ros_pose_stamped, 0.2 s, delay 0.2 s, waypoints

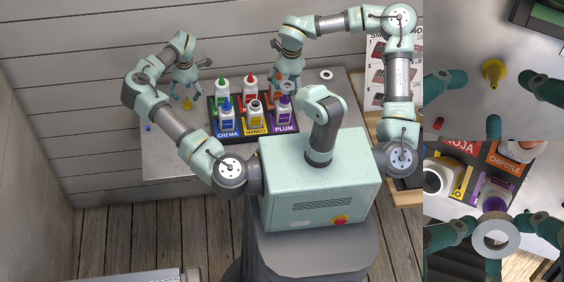R 432 -18 222, 0 0 -100, -10 -100 0, 42, tips 0 -27 146, 27 16 146, -25 15 146. L 569 302 77, 0 0 -100, -67 -74 0, 58, tips 0 36 146, 32 -19 146, -32 -18 147. Base. Camera -661 318 1497, 58 -5 -81, -11 -99 -2
right_pose: {position: {x: 0.4320, y: -0.0177, z: 0.2223}, orientation: {x: 0.999, y: -0.049, z: 0.001, w: 0.001}}
right_gripper: {position: 0.0416}
right_thumb: {thumb_x: 0.0000, thumb_y: -0.0266, thumb_z: 0.1460}
right_index: {index_x: 0.0268, index_y: 0.0158, index_z: 0.1458}
right_middle: {middle_x: -0.0247, middle_y: 0.0145, middle_z: 0.1458}
left_pose: {position: {x: 0.5690, y: 0.3019, z: 0.0767}, orientation: {x: -0.934, y: 0.358, z: -0.001, w: 0.001}}
left_gripper: {position: 0.0576}
left_thumb: {thumb_x: 0.0000, thumb_y: 0.0365, thumb_z: 0.1461}
left_index: {index_x: 0.0320, index_y: -0.0189, index_z: 0.1464}
left_middle: {middle_x: -0.0321, middle_y: -0.0180, middle_z: 0.1468}
base: {forward: 0.0000, left: 0.0000, turn_left: 0.000}

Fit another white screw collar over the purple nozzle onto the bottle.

right_pose: {position: {x: 0.4320, y: -0.0177, z: 0.1923}, orientation: {x: 0.984, y: 0.176, z: 0.001, w: 0.001}}
right_gripper: {position: 0.0272}
right_thumb: {thumb_x: 0.0000, thumb_y: -0.0113, thumb_z: 0.1395}
right_index: {index_x: 0.0076, index_y: 0.0042, index_z: 0.1372}
right_middle: {middle_x: -0.0058, middle_y: 0.0034, middle_z: 0.1376}
left_pose: {position: {x: 0.5690, y: 0.3019, z: 0.0667}, orientation: {x: -0.934, y: 0.358, z: -0.001, w: 0.001}}
left_gripper: {position: 0.0465}
left_thumb: {thumb_x: 0.0000, thumb_y: 0.0300, thumb_z: 0.1456}
left_index: {index_x: 0.0242, index_y: -0.0141, index_z: 0.1454}
left_middle: {middle_x: -0.0233, middle_y: -0.0135, middle_z: 0.1453}
base: {forward: -0.0002, left: -0.0001, turn_left: 0.000}
